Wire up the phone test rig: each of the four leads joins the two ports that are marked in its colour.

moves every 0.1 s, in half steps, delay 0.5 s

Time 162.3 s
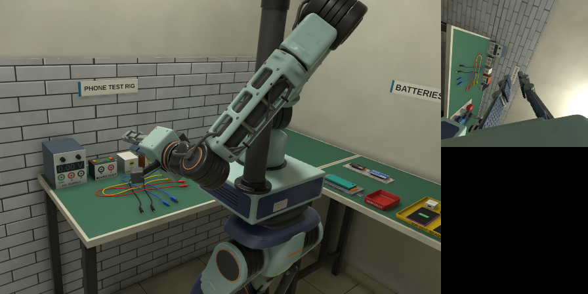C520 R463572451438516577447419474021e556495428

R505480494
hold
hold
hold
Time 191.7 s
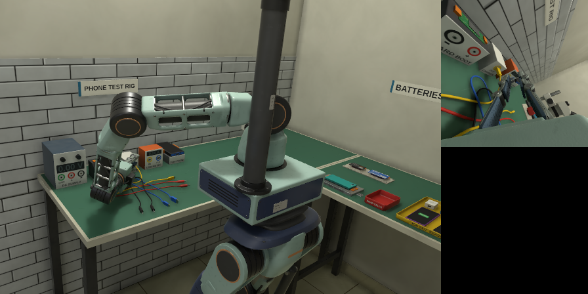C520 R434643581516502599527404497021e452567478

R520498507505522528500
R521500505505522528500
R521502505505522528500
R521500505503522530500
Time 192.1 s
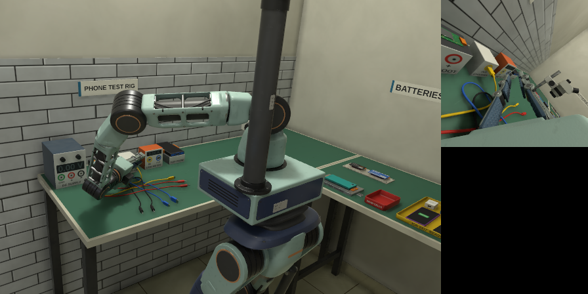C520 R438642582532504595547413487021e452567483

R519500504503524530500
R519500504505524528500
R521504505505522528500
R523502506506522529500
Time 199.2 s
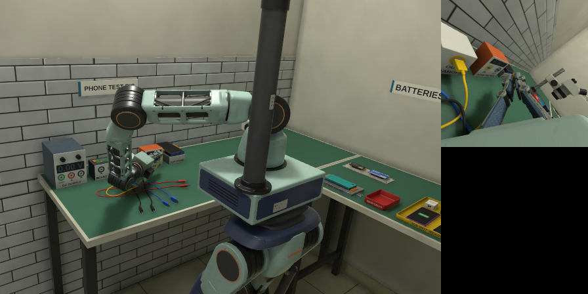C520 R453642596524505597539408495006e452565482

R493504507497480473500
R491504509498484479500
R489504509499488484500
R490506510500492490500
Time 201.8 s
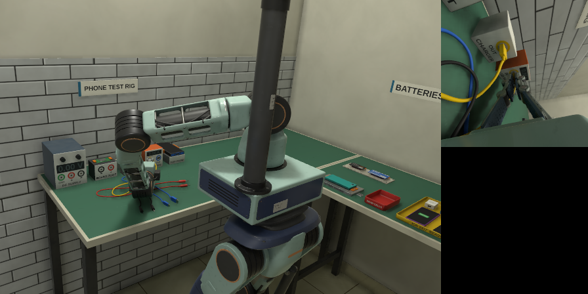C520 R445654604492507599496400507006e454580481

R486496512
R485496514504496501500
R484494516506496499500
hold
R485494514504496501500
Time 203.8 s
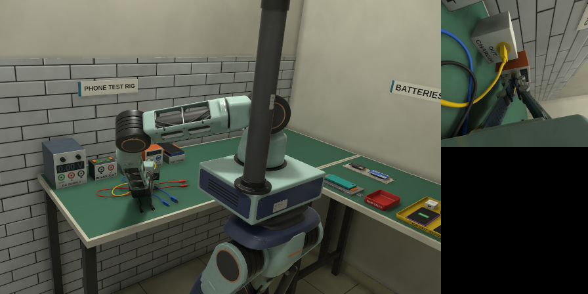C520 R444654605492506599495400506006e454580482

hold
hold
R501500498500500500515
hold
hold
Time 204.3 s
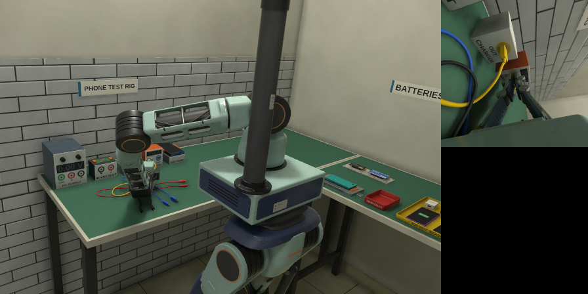C520 R444654605492507599495400506006e454580481

hold
R499496487503500500500
R497488453503502500500
R496476430502504504500
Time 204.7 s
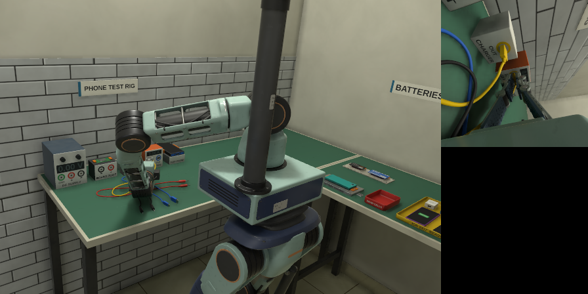C520 R444654605492507599495400506020e454580481

R500458438502508511500
R506452455504514518500
R509466470506520526500
R509478477505522531500
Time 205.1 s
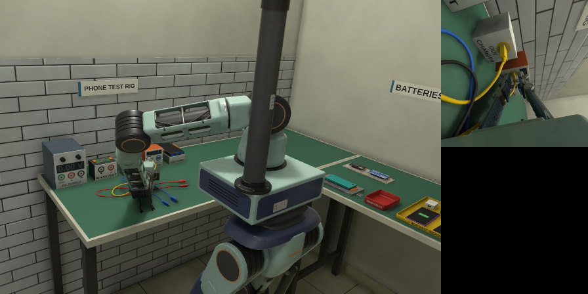C520 R444653600492506600495400505021e454578478

R510484480507522532500
R511484481508524530500
R513486482509524529500
R512488484509524529500
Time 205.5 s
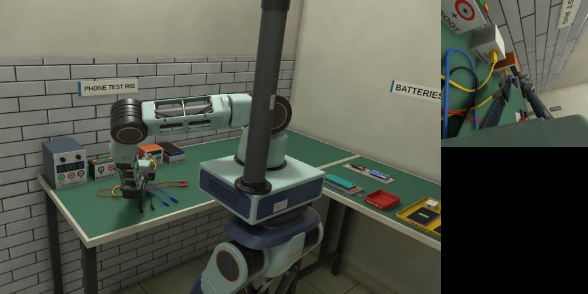C520 R445645589501503600508400503021e453569472

R512490484509524529500
R512490484509524529500
R512490484511524530500
R510492483512524528500
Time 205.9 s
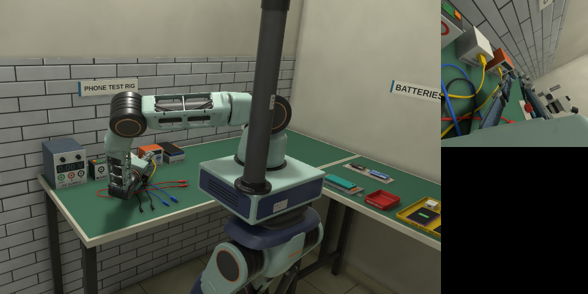C520 R447641585518500598531405494021e453566474

R512492484511524525500
R512494484511526525500
R511496485511526525500
R511496485513526527500
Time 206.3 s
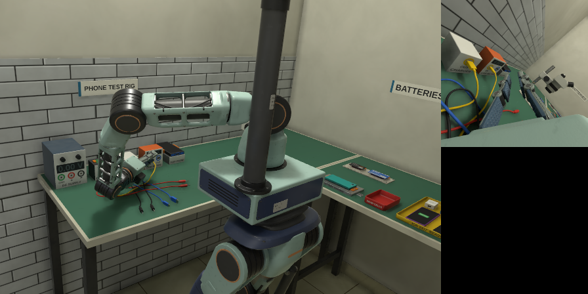C520 R450639581536499593549415480021e452565478

R512496484514526525500
R512498484512526524500
R511500485514526522500
R511500485514528522500
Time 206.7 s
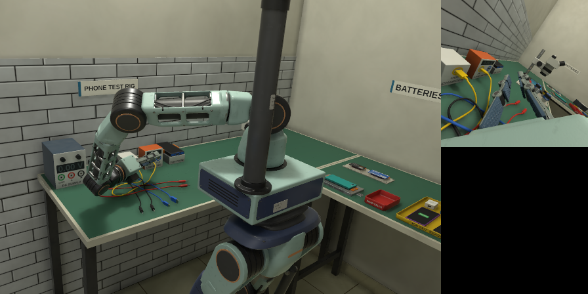C520 R452638577553500585559428463021e452566483

R511502485514528522500
R511502485514528522500
R512504484514530522500
R512504484515530521500
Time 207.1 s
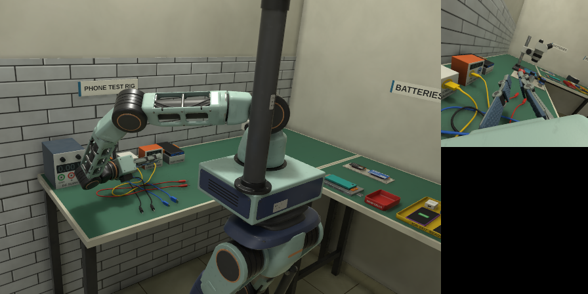C520 R454637573569504573562445444021e452568488

R511506485513530519500
R511506485513530519500
R511506485514530518500
R512508484514532518500
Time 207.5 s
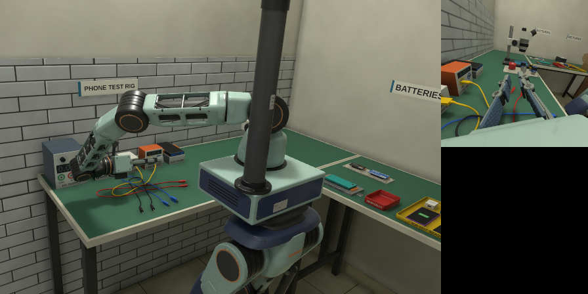C520 R457638570582510556555462426021e452570496

R513508485513532517500
R513504485513532517500
R513504485513532517500
R512504484512532518500
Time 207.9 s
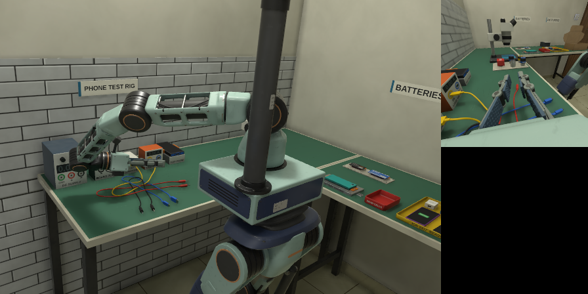C520 R459639566591517538541478412021e453572503

R512504487511532515500
R512502487511534515500
R513504485509534514500
R514502483509534514500
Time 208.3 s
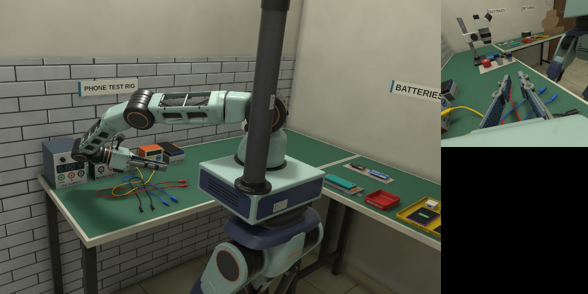C520 R461640563595526517520491402021e455571511

R514502483509534514500
R516500484509536514500
R516502484507536515500
R516502484505536514500
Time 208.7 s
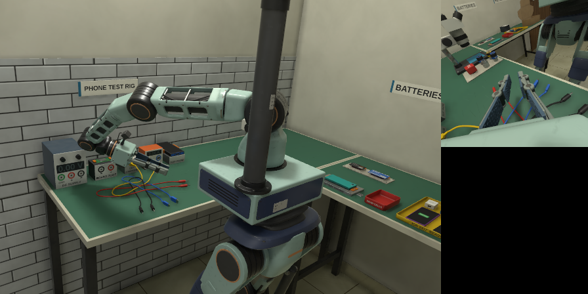C520 R464641560593537496496501400021e456566517

R514502483505536514500
R514502483505536514500
R517504483503536512500
R516506484502532511500
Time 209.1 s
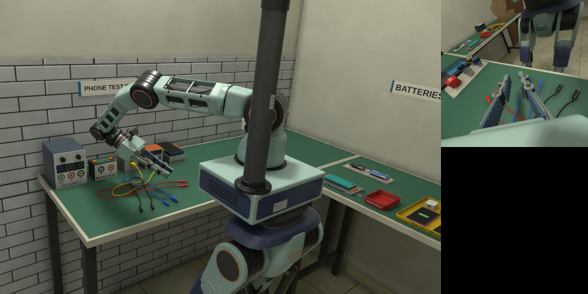C520 R468641556585547475469505405021e458557522

R513508485500528510500
R511510488500522507500
R507512493501514506500
R504512495499508504500
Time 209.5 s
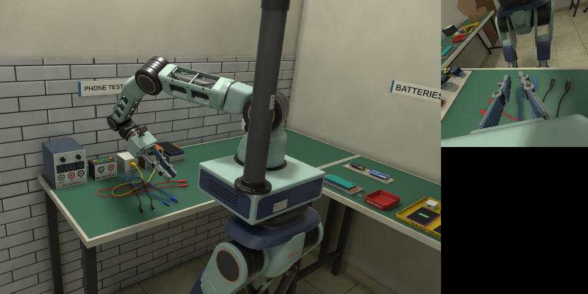C520 R471642552570556456444504417021e461547527

R501508498499504502500
hold
hold
R501500498
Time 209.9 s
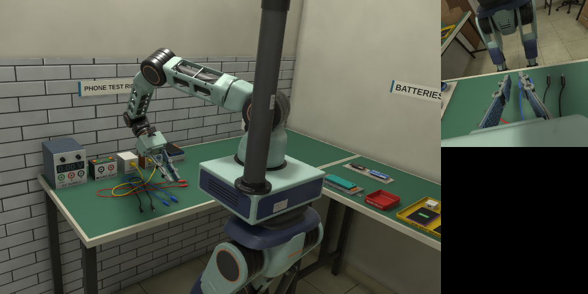C520 R473644550558560445431501428021e464543531

hold
R500500500
hold
hold
R503528492500498500500
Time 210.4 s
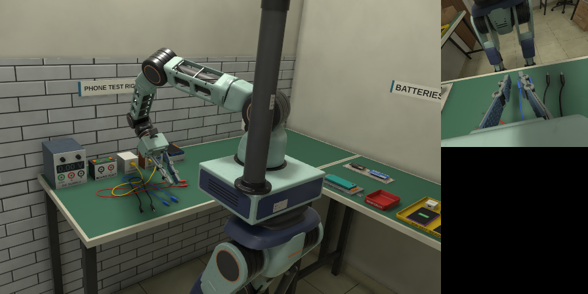C520 R474645549557560444429500429021e464543532

R503554485500496500500
R502560487500496500500
R502552494
R501540498
R500526500
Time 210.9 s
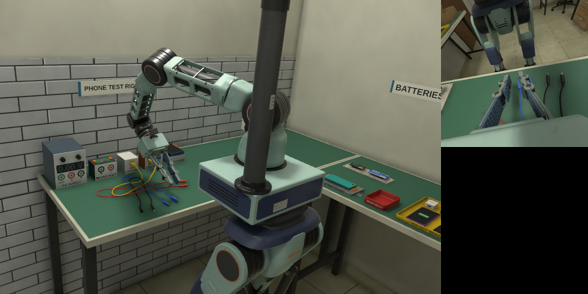C520 R474648549557560444430500429021e464545532

R500516500
hold
R500508500
hold
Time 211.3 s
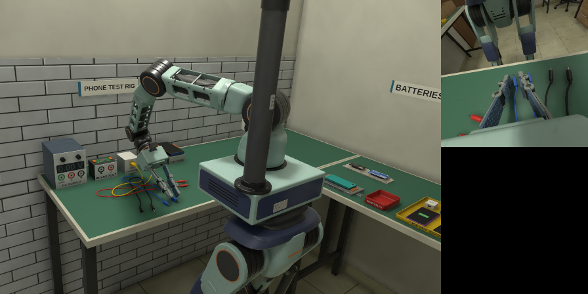C520 R474659547558560445431500428021e463553532

hold
R500508500502500501490
R500508500502500501490
R500508500502500501490
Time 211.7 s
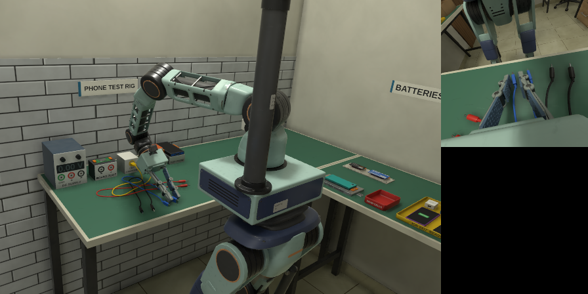C520 R474660547558560445431500428021e463555533

R502506501503500500488
hold
hold
hold
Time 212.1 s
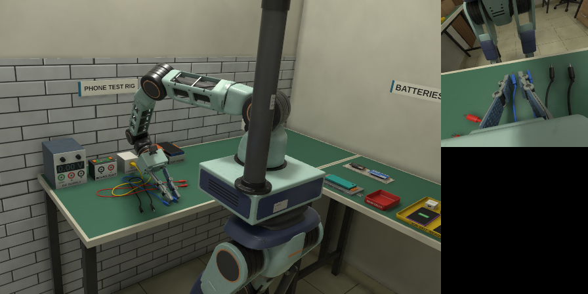C520 R474660547558560444431500428012e463555533

hold
R503490507501494498500
R502464511500486497500
R499446512496478492500
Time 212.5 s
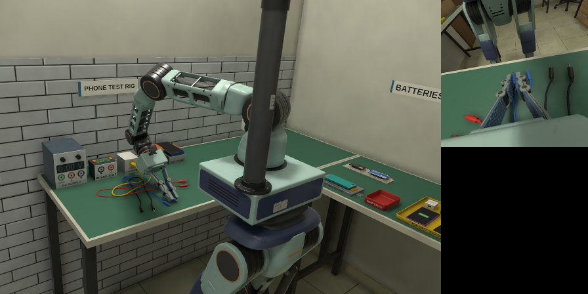C520 R474660546558560445431500428007e463555532

R497452515495472489500
R498466520492468487500
R498476520491466486500
R499482519491464486500
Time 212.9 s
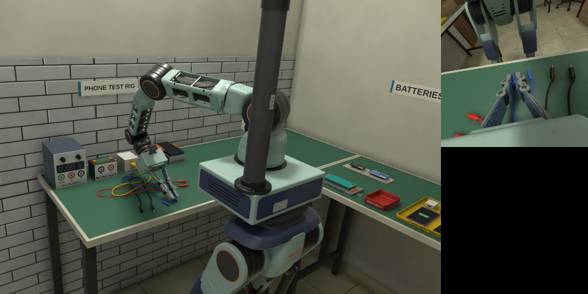C520 R474657548561559447434500425007e462553531

R500484517489464487500
R499486519489466487500
R499490519489468487500
R497490518488468486500
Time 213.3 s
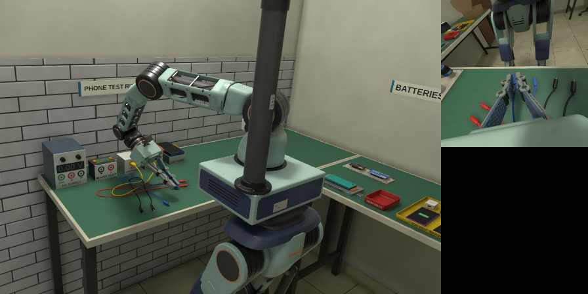C520 R474649552576551460454501411007e460555526

R496490519488468486500
R495490521488468486500
R496490522488468486500
R495490521486468485500
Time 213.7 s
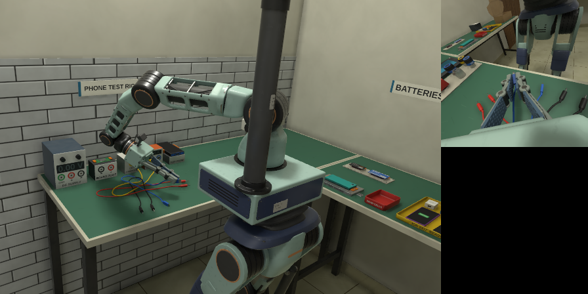C520 R474646556589541479478496402007e458561522

R495490521484468484500
R492490521487470483500
R491488523486470485500
R491490523484470484500
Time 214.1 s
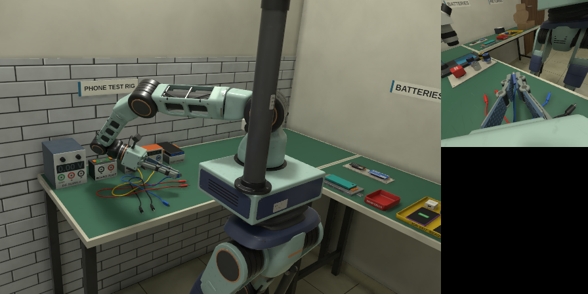C520 R473643560595530498501488401007e456566517

R490490525486470482500
R490490525486470482500
R487488525486470482500
R487488525486472482500e495496479
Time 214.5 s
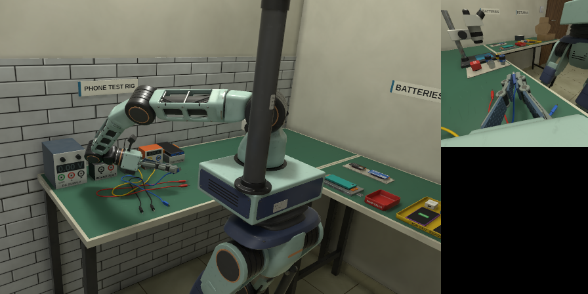C520 R471641565597519518522475406007e455570511

R488490526486472482500e496490482
R488492526484472481500e495494476
R487492525484472481500e494496471
R488494526485472479500e495494472
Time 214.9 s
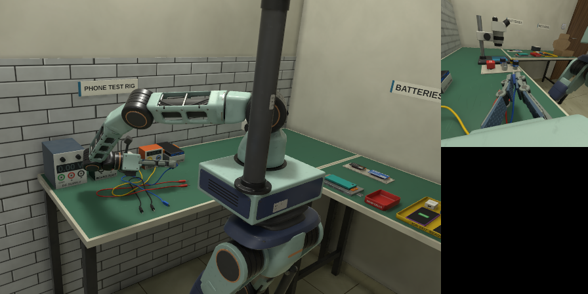C520 R469639571592510538538461416007e453571505

R490494525485472479500e495490472
R490496525485474479500e497490473
R490498525485474479500e497490480
R490500525486474478500
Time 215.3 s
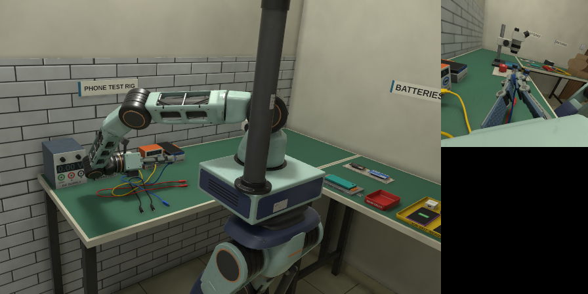C520 R466637577583503555548445431007e453569500

R492502524486474478500
R492502524486474478500
R492502524485474477500
R492504524486474475500
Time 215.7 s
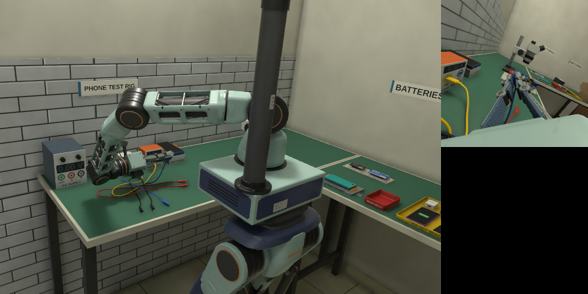C520 R464636582570497571550431448007e452567495

R492508524488474476500
R495508524488474476500
R495508524488474476500
R495510524488476476500
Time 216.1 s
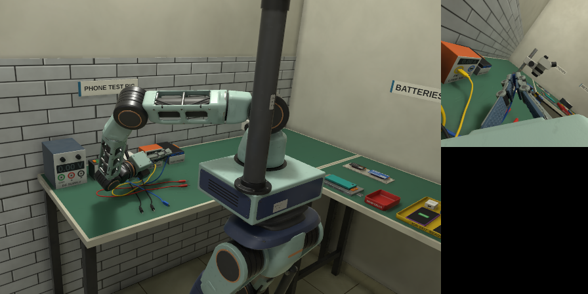C520 R462636588554495584545418466007e452566490

R492512524489476475500
R492510524489474475500
R494510525489474475500
R494510525489476475500
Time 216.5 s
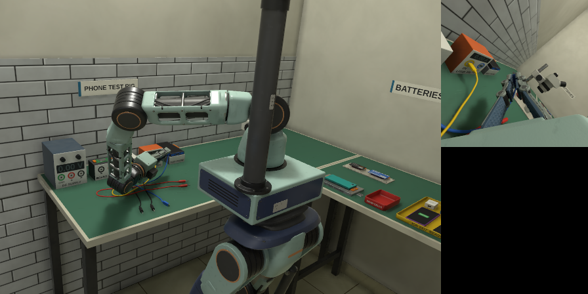C520 R461638593536495593534408482007e452566486

R493510527490476476500
R493512527492478477500
R494512523494482481500
R492508519495486486500
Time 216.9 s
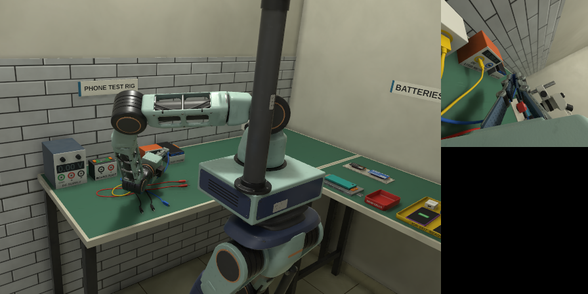C520 R460640599516498599517402496007e452568482

R491506516496492492500
R495504511498496496500
R498504506500498497500
R499502502
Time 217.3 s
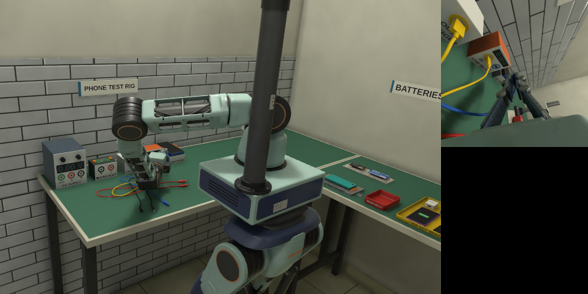C520 R458643605500503600500400503007e453572480

hold
hold
hold
hold
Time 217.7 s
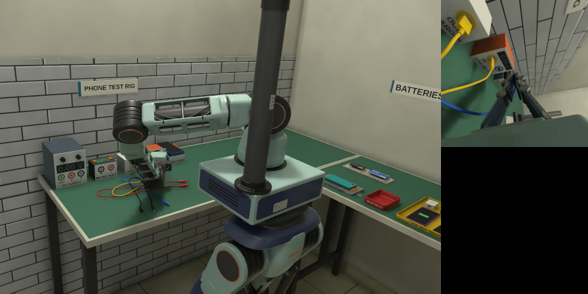C520 R457644607496505600496400505007e453574481

hold
R498528503499498502500
R493554507
R491550513499500502500
R488532516
R488514513
R491504509
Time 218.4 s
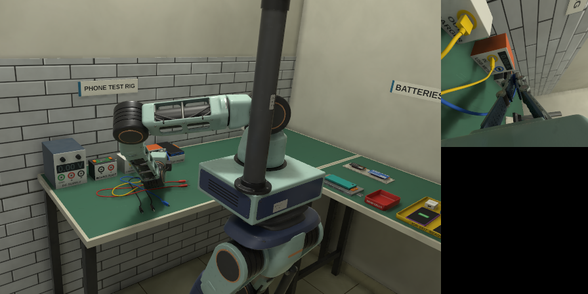C520 R456646607496505600496400505007e453575481

R493498507
R491496509500498500500
R490496510
R489498509503496500500
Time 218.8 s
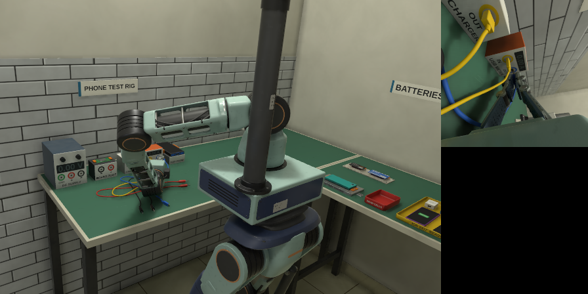C520 R454654610496506600497400505007e454581486

R489494509
hold
hold
hold
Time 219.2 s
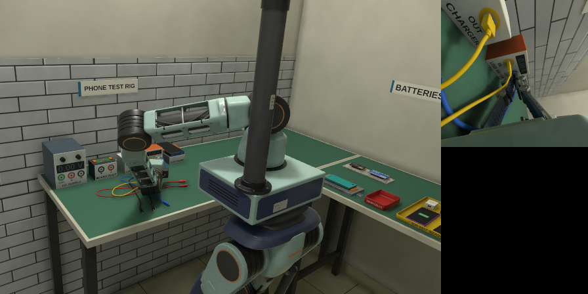C520 R453654612495506600497400506007e454581487

R489494509
R485496514
R483496517503496500500
R481494516504496498500
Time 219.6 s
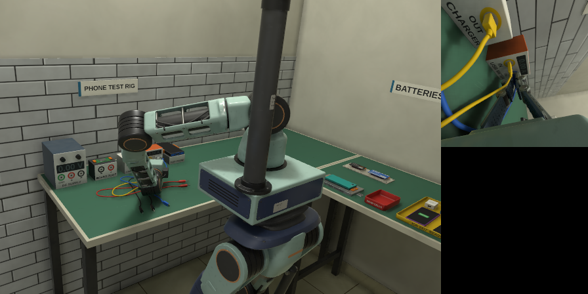C520 R453654612495506600496400506007e454582488

R481494516
hold
hold
hold
R491496509500498500500
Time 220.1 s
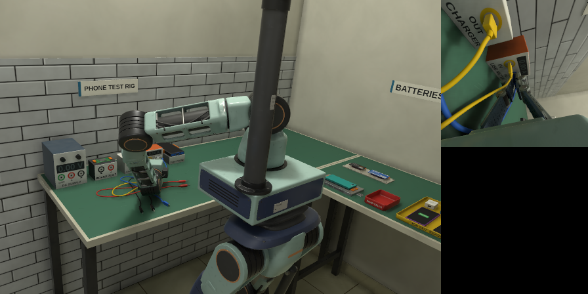C520 R452654613495505600495400505007e454582489

R495498504500500500500
R499500502
R501500498500502500500
R504500498
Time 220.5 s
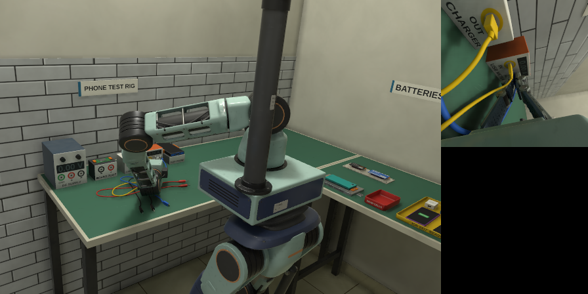C520 R452654613495505600495400504007e454583489

hold
hold
R502500497500502497514
hold
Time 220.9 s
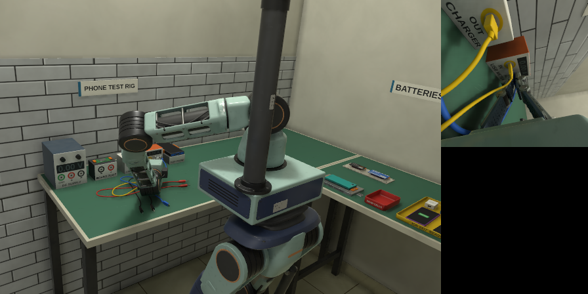C520 R452654613495505600495400504007e454582489

hold
hold
R502502501
hold
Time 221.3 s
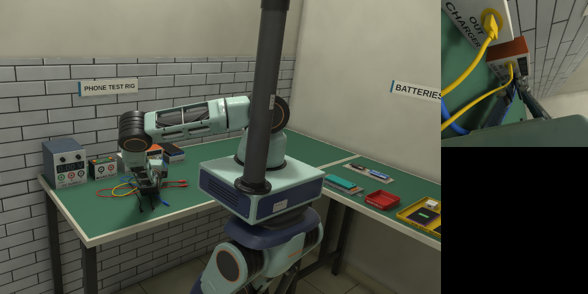C520 R452654613495505600495400504007e454582489

R507496483
R515486452
R526472437501504506500
R536460447501512513500
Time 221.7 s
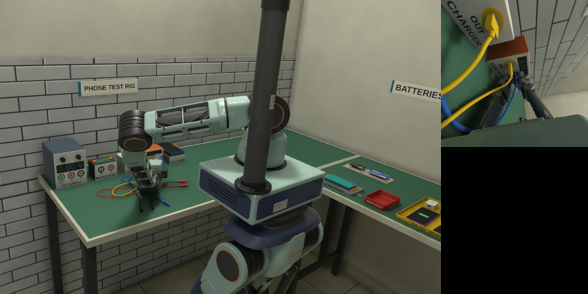C520 R452654613496505600494400505021e454582489

R544460463499520519500
R549474473500524524500
R554486483500528527500
R555492488500528527500
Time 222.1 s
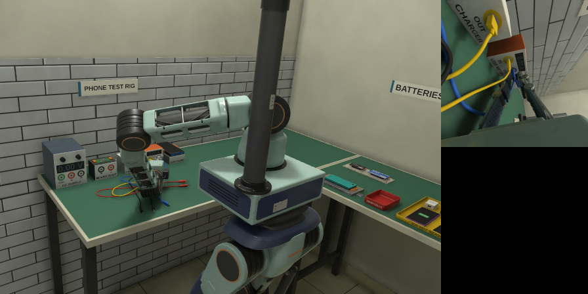C520 R455651604497505600496400505021e453578482

R554494487500528527500
R551496487500528527500
R548496488500528527500
R541496490501528526500
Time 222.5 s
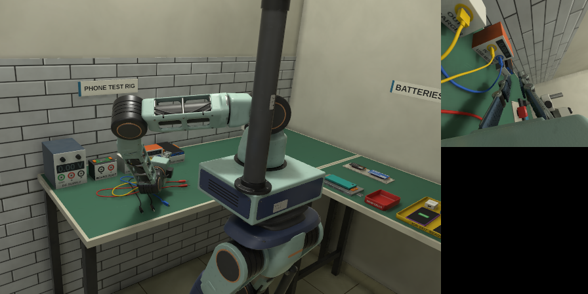C520 R466645598512506599514401505021e452568480

R535496489500528527500
R528498488498526526500
R524498488500526527500
R518500488500528527500
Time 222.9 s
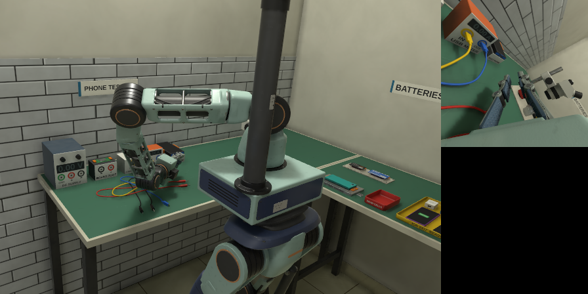C520 R477644595531511595534406500021e451561484

R511500488498528526500
R503500490498526526500
R498502489500526527500
R494502488500528527500
